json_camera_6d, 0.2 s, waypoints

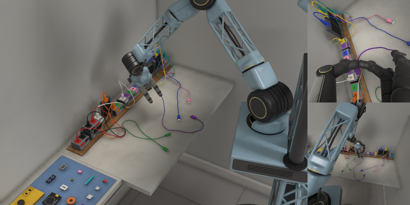R -48 -103 2272, 17 29 94, 55 76 -34, 0, tips 0 -12 158, 30 99 174, 0 7 161, -30 99 174. Base. Camera 2290, -2 -79 -61
{"arm": {"position": [-0.048, -0.103, 2.272], "rotation": [0.814, -0.581, 0.028, 0.555, 0.761, -0.336], "gripper": 0.000, "thumb": [0.000, -0.012, 0.158], "index": [0.030, 0.099, 0.174], "middle": [0.000, 0.007, 0.161], "ring": [-0.030, 0.099, 0.174]}, "base": [0.000, 0.000, 0.000]}

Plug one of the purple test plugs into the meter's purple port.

{"arm": {"position": [-0.052, -0.118, 2.283], "rotation": [0.644, -0.765, -0.020, 0.757, 0.640, -0.131], "gripper": 0.000, "thumb": [0.000, -0.002, 0.151], "index": [0.030, 0.105, 0.171], "middle": [0.000, -0.010, 0.150], "ring": [-0.030, 0.105, 0.171]}, "base": [0.000, 0.000, 0.000]}
